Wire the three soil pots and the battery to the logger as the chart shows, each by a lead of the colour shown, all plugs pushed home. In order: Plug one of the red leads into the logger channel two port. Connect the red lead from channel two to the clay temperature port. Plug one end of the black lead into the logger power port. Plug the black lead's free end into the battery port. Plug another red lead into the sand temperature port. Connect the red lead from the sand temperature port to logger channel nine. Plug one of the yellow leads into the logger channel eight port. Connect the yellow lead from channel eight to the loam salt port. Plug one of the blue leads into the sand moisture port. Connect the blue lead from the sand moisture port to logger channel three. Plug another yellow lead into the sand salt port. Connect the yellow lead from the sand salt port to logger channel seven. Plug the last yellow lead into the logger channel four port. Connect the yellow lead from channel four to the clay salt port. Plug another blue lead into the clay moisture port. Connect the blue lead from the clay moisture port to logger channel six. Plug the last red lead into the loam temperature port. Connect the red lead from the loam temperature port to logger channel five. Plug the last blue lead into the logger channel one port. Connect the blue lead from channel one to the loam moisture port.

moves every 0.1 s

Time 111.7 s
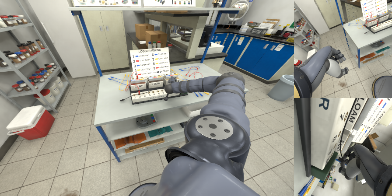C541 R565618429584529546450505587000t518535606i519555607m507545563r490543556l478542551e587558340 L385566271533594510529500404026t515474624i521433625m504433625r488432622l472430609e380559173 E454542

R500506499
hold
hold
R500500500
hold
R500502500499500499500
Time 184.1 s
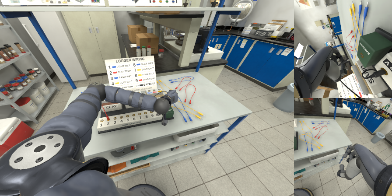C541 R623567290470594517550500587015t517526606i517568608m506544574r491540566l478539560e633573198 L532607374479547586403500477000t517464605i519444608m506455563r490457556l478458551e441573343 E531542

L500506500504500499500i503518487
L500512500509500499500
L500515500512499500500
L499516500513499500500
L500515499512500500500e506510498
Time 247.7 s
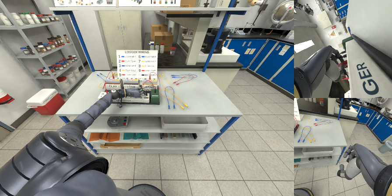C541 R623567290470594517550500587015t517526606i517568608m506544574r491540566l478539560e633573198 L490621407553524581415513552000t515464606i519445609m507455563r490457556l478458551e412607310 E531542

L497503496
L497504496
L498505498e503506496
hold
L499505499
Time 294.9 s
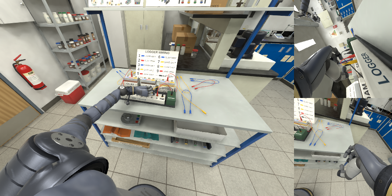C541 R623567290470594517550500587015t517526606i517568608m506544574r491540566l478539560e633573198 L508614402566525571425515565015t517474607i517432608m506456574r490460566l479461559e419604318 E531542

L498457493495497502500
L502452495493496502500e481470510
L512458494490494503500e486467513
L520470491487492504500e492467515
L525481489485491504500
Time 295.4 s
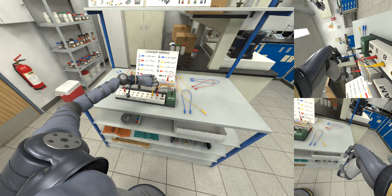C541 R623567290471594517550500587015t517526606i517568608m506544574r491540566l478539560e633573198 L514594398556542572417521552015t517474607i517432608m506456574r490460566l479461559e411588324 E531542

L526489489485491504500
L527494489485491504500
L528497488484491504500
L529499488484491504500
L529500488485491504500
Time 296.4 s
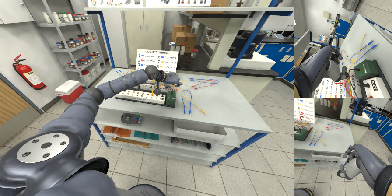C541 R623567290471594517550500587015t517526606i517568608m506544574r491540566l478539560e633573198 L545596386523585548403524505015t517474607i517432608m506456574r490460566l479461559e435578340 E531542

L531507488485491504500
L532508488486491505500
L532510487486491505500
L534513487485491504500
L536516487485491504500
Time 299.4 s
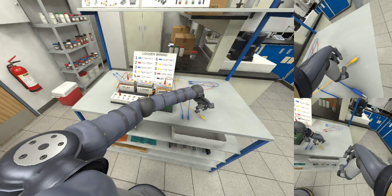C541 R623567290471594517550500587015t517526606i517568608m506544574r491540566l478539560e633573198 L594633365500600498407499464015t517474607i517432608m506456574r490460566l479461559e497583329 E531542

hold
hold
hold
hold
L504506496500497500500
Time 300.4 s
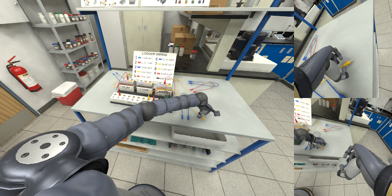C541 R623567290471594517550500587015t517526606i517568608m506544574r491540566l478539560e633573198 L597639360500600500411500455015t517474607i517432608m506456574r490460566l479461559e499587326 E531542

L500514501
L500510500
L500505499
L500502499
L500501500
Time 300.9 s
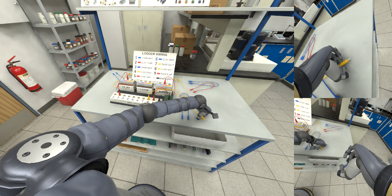C541 R623567290471594517550500587015t517526606i517568608m506544574r491540566l478539560e633573198 L597643359500600500411500455015t517474607i517432607m506456574r490460566l479461559e500588325 E531542

hold
hold
L500502500500498500500t500495500i500504501
L500504500500496500500e500498501
Li500505501
Li500505500
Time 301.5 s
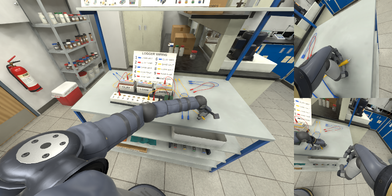C541 R623567290471594517550500587015t517526606i517568608m506544574r491540566l478539560e633573198 L598643360501600500412500452008t517469606i518437608m506456574r490460566l479461559e500587325 E531542

Lt500499500
Lt500498500i500505500
Lt500497500
Lt500497500i500504501
Lt500497500i500504501
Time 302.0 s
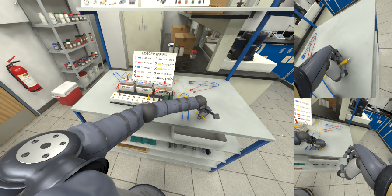C541 R623567290471594517550500587015t517526606i517568608m506544574r491540566l478539560e633573198 L598643359501600500412500452003t517467606i518441607m506456573r490460566l479461559e500587325 E531542

Lt500501500i500502501
Lt501498499i501502499r500500499
Lt501494497i501505497m500500497r500500497l500500498
Lt501491495i501507495l501500497
Lt501492496i501507497m501500497r500500497
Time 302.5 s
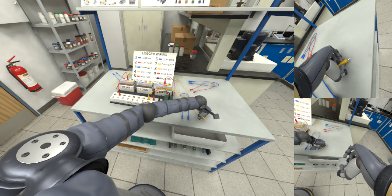C541 R623567290471594517550500587015t517526606i517568608m506544574r491540566l478539560e633573198 L598643359500600500412500452000t518465605i519443606m506456571r490460563l479461557e500588325 E531542

Li501507497m500500497r500500497l501499497
Lm500500497r500500497
L499502500t501490495i502509496m500500497r500500497l500500498
L499498500t502485492i503514493m500500497r500500497l500500498
L499493500t502484491i503515491m500500497l500500498
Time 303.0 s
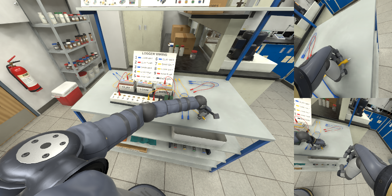C541 R623567290470594517550500587015t517526606i517568608m506544574r491540566l478539560e633573198 L597643359500600500412500452000t518464605i519444607m506456566r490460559l479460554e499587325 E531542

L499485501t502483491i503516491m500500497r500499498l500499498
L499478501501501500500
L498471502501502501500m500499498r500499499l500499499
L496464503500502501500i503516490r499499499l500499499
L495457504500503501500
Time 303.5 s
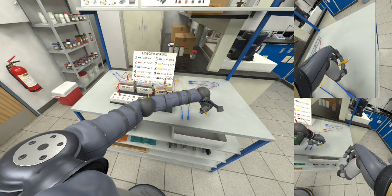C541 R623567290470594517550500587015t517526606i517568608m506544574r491540566l478539560e633573198 L596627360499600501411500454000t518464605i519444607m506455563r490459557l478459552e497583329 E531542

L494452506501505502500e495476511
L493449506502505502500i503516489r500499499e496474511
L492449506501505501500e496475510
L488451510501507501500e494475510
L484454514502508502500e493476509
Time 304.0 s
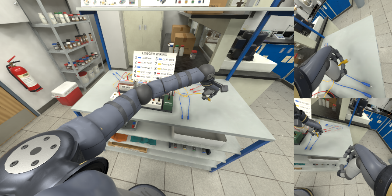C541 R623567290470594517550500587015t517526606i517568608m506544574r491540566l478539560e633573198 L591600365497600504406499465000t517464605i519444607m506455563r490458556l478459551e494569335 E531542

L478460519504510501500e487480511
L473465523504512501500
L468472527505513500500
L465479529506514499500
L463484531507514498500
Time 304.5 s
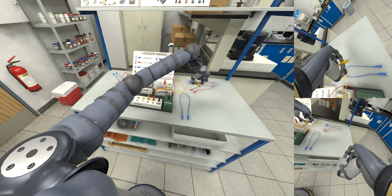C541 R623567290470594517550500587015t517526606i517568608m506544574r491540566l478539560e633573198 L574584379500599515401501488000t517464605i519444607m506455563r490458556l478459551e483562341 E531542

L461488532508513498500
L460492533510513497500
L461495533511513496500
L460498533511512496500e467505505
L460500532512511496500e467505504
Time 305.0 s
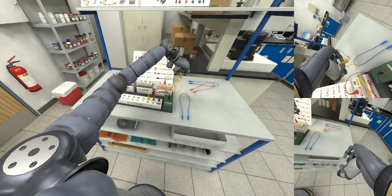C541 R623567290470594517550500587015t517526606i517568608m506544574r491540566l478539560e633573198 L552580398512593534401508513000t517464605i519444607m506455563r490458556l478459551e466564345 E531542

L461501532513510496500
L462503531514510495500
L462503531515509495500
L463504530515508495500
L464505529515507496500
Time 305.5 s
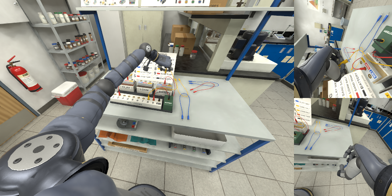C541 R623567290470594517550500587015t517526606i517568608m506544574r491540566l478539560e633573198 L532581416527579555406510533000t517464605i519444607m506455563r490458556l478459551e450570344 E531542

L465507528516506496500
L466509528517505496500
L467513527517504496500
L468520526517503497500
L470526525516503498500e488515492
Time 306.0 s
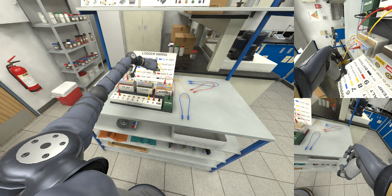C541 R623567290470594517550500587015t517526606i517568608m506544574r491540566l478539560e633573198 L513588431537557574410504543000t517464605i519444607m506455563r490458556l478459551e440577341 E531542

L478528519512502498500e493513494
L485527512508501499500
L492520507505500500500
L496511504503500500500
L498505501
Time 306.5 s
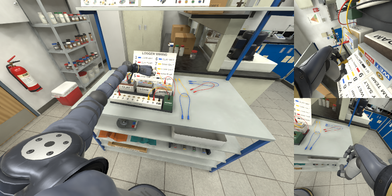C541 R623567290470594517550500587015t517526606i517568608m506544574r491540566l478539560e633573198 L507599437539547579410500544000t517464605i519444607m506455563r490458556l478459551e439583339 E531542

hold
hold
hold
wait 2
L500499500
hold
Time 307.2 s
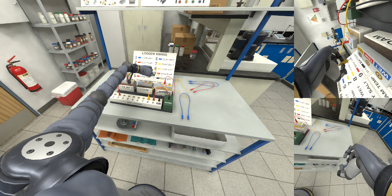C541 R623567290470594517550500587015t517526606i517568608m506544574r491540566l478539560e633573198 L507599437539547579410500544000t517464605i519444607m506455563r490458556l478459551e439583339 E531542

Lt503484492i504517488r500499499
R500500500
hold
L501500500501500499500
L501503499504500497500
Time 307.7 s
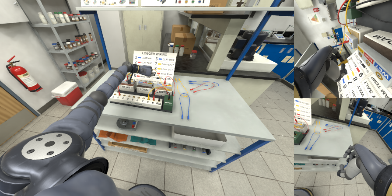C541 R623567290471594517550500587015t517526606i517568608m506544574r491540566l478539560e633573198 L507599437540545580410500544000t517464606i519444607m506455563r490457556l478459551e439583339 E531542

L501508499507500495500
L501512499509500493500
L502512498510500492500
L501511498510500494500
L501509499508500495500
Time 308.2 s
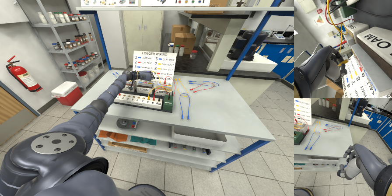C541 R623567290470594517550500587015t517526606i517568608m506544574r491540566l478539560e633573198 L508604436544526586411503545000t518464606i519444607m506455563r490457556l478459551e438593334 E531542

L500508500
L500507500
L500506500
L500505500
L500504500
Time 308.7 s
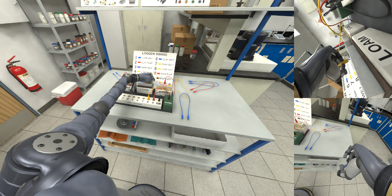C541 R623567290471594517550500587015t517526606i517568608m506544574r491540566l478539560e633573198 L508607436544524586411504545000t518464606i519444607m506455563r490457556l478459551e440596333 E531542

L500503500
L500502500
L499503499
L498503497
L498504496
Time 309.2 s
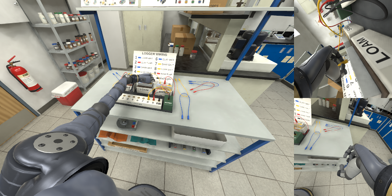C541 R623567290470594517550500587015t517526606i517568608m506544574r491540566l478539560e633573198 L508608436544524586411504545000t517464606i519444607m506455563r490457556l478459551e440597333 E531542

L498504497
L498504498500500500500
hold
L499504499
hold
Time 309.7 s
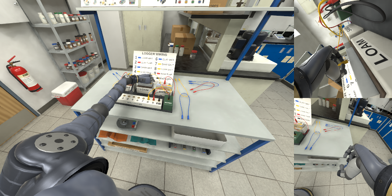C541 R623567290470594517550500587015t517526606i517568608m506544574r491540566l478539560e633573198 L507608435544523587411504545000t517464606i519444607m506455563r490457556l478459551e439598332 E531542

hold
L498505500
L498507500
L498509500
L498510501
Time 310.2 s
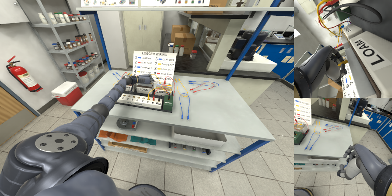C541 R623567290470594517550500587015t517526606i517568608m506544574r491540566l478539560e633573198 L507609435544523587411504545000t517464606i519444607m506455563r490457556l478459551e439598332 E531542

L498511501
L498511501
L498511502
L499512503
L500512502
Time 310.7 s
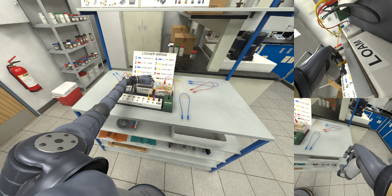C541 R623567290470594518550499587015t517526606i517568608m506544574r491540566l478539560e633573199 L507610436545523587411504545000t516464606i519444607m506455563r490457556l478459551e440598333 E531542

L500512500
L499513499
L498512499
L496511499
L496511500
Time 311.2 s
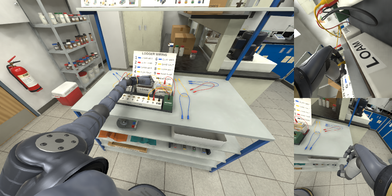C541 R623567290470594518550500587015t517526606i517568608m506544574r491540566l478539560e633573199 L507611435544523587411504545000t516463606i519444608m506455563r490457556l478459551e439599332 E531542

L497512501
L498513502
hold
hold
hold
L498509501t503492496i502510494
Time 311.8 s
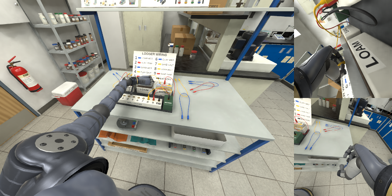C541 R623567290470594518550500587015t517526606i517568608m506544574r491540566l478539560e633573199 L507611436544523587411504545000t515463606i519444608m506455563r490457556l478459551e440599332 E531542

L498506501t501500500i500501500
L498505501t500501500i500499500
Lt500503500i500498500
Lt500504501i500497499
Lt500506502i499495499m500501503r500501502l500501502
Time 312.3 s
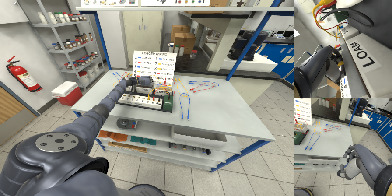C541 R623567290470594517550500587015t517526606i517568608m506544574r491540566l478539560e633573198 L507613435544524586411504545005t515467606i518439608m506455563r490457556l478459551e439599331 E531542

L497497497t501504500i499495499m500501507r500503503l501503503
L495494492m500502507r500502506l500502505
L493492487t502501499i500499500m500500506r500501504l500501503e478502492
L492488483m500500505l500500502e474500491
L491481482r500500502l501500502
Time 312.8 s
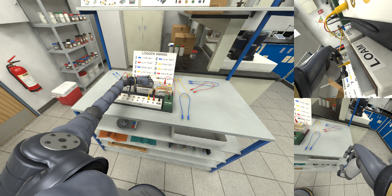C541 R623567290470594517550500587015t517526606i517568608m506544574r491540566l478539560e633573198 L503608428544524586411504545010t517471606i518435607m506457573r490460561l478461556e431600328 E531542

L492473484t500504500i500497500
L494463488r500500502
L497455492r500500502l500500502
L499452495r500500502e487477508
L502452494498501500500r500500502e490475509
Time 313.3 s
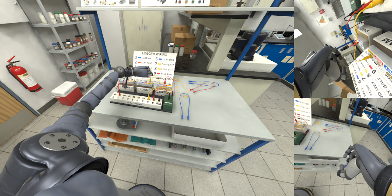C541 R623567290471594517550500587015t517526606i517568608m506544574r491540566l478539560e633573198 L501585423544524586411504545015t517474606i518432607m506457574r490460565l479461559e420592328 E531542

L507459483495504500500e492479507
L512470472492507500500r500500501e492483504
L516485464489508501500
L518498459488509502500
L519508458487509502500
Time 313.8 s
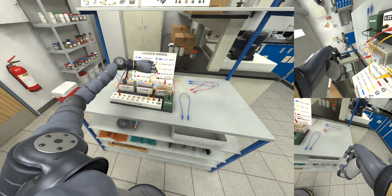C541 R623567290470594517550500587015t517526606i517568608m506544574r491540566l478539560e633573198 L510576405554540574417511555015t517474606i518432607m506457574r490460566l479461559e415583330 E531542

L519514460487509503500
L518518462486508504500
L516519465486508505500
L513517472488507505500
L510513480491505504500
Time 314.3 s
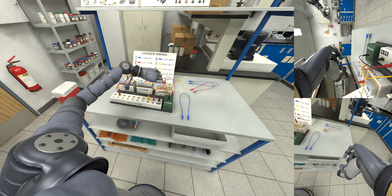C541 R623567290471594517550500587015t517526606i517568608m506544574r491540566l478539560e633573198 L519586386559560554424519562015t517474606i518432607m506457574r490460566l479461559e416584329 E531542

L505507490495502502500
L501502497
hold
hold
B501500499
B510500492
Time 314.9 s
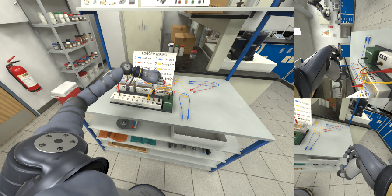C541 R623567290471594517550500587015t517526606i517568608m506544574r491540566l478539560e633573198 L520587384559562551424520562015t517474606i518432607m506457574r490460566l479461559e417584330 E531542

B524500480
L504502503 B538499468
R505504504 B548498460
B550498458
B545498463
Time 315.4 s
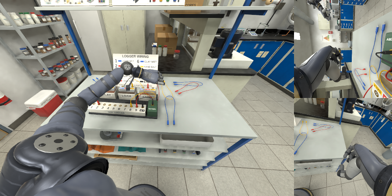C541 R623567289470594517550500586015t517526606i517568608m506544574r491540566l478539560e632572197 L520588384559563551424521562015t517474606i518432607m506457574r490460566l479461559e416584329 E531542

B534499472
B518500486
R496497498 L495498497
hold
hold
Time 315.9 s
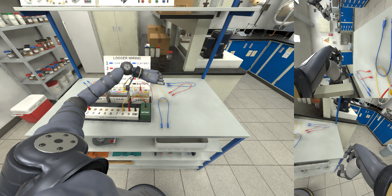C541 R623567290470594517550500587015t517526606i517568608m506544574r491540566l478539560e633573198 L520587384559562551424520562015t517474606i518432607m506457574r490460566l479461559e417584330 E531542

L501500500
Le499496501
hold
hold
hold
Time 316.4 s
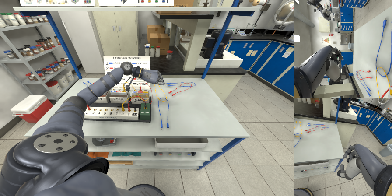C541 R623567290470594517550500587015t517526606i517568608m506544574r491540566l478539560e633573198 L520587384559562551424521562015t517474606i518432607m506457574r490460566l479461559e416584330 E531542

hold
L501501499499500501500
L504506494497500503500
L506511488494499507500
L509516483491499510500
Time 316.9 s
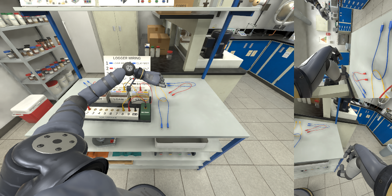C541 R623567290471594517550500587015t517526606i517568608m506544574r491540566l478539560e633573198 L522591380554570547422519560015t517474606i518432607m506457574r490460566l479461559e417583330 E531542

L511520480489499512500
L512521481488499513500
L511519483488499514500
L509518484488499514500
L509517486488499513500
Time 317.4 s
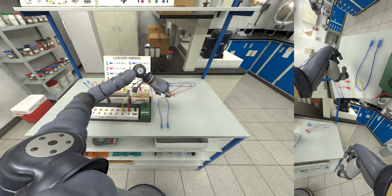C541 R623567290471594517550500587015t517526606i517568608m506544574r491540566l478539560e633573198 L527603370532590529417512555015t517474606i518432607m506457574r490460566l479461559e425582335 E531542

L509517487488499513500
L509517487488498513500
L510520485488498513500
L510525483488499513500
L512532479490499511500
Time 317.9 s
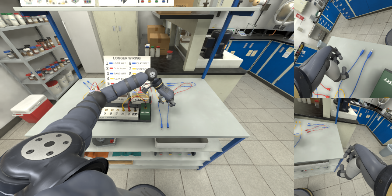C541 R623567290471594517550500587015t517526606i517568608m506544574r491540566l478539560e633573198 L531615361508599508414503551015t517474606i518432607m506457574r490460566l479461559e438583339 E531542

L513538476492499509500e516511499
L511535478495500506500
L508526483498500503500
L505518488499500501500
L503511493499500500500
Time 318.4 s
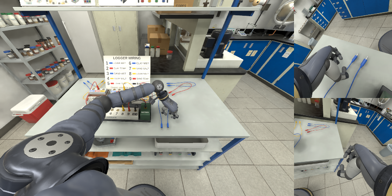C541 R623567290470594517550500587015t517526606i517568608m506544574r491540566l478539560e633573198 L536630351500600501414500550015t517474606i518432607m506457574r490460566l479461559e444589337 E531542

hold
L500501499
hold
hold
L499505493500503500500
L498511485500506501500
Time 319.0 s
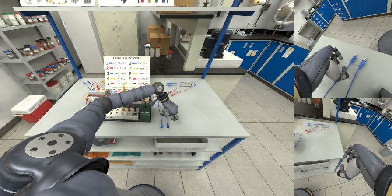C541 R623567290470594517550500587015t517526606i517568608m506544574r491540566l478539560e633573198 L536632349500600500414500552015t517474606i518432607m506457574r490460566l479461559e444590337 E531542

L498513483500507501500
L498513484500507500500
L498515490500505500500
L499515497
L500512500
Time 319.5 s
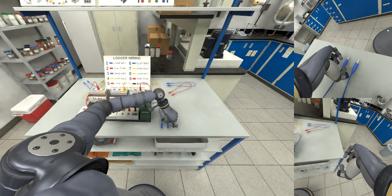C541 R623567290470594517550500587015t517526606i517568608m506544574r491540566l478539560e633573198 L535641343500600500420500560015t517474606i518432607m506457574r490460566l479461559e444594335 E531542

L500510500
L500507500
L500504501500498500500t500496500i500504500
L500502501500492500500t500495500i500505500
L499501501500486500500
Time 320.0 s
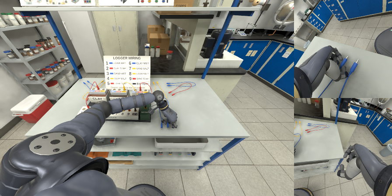C541 R623567290470594517550500587015t517526606i517568608m506544574r491540566l478539560e633573198 L535643343500600500415500553010t517471606i518436607m506457574r490460566l479461559e443595334 E531542

L499501500500484500500i500504501
L499501500500483500500i500504501
L499501501500483500500t500498500i500504501
L499501501500483500500t500497500i500505500e489498498
L499501501500483500500t500496500i500505500
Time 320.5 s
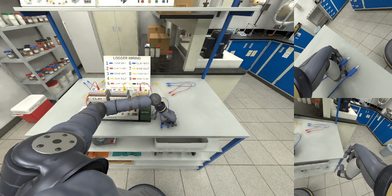C541 R623567290470594517550500587015t517526606i517568608m506544574r491540566l478539560e633573198 L535643343500600500403500523003t517467606i518442608m506457574r490460566l479461559e436595333 E531542

L499501501500484500500i500505500
L500501500500490500500t500500499i500501499
Lt501496498i501503498m500500498r500500498l500500499
Lt502492496i502506496m500500497r500500497l501500497
Lt502491496i501507497m500500497
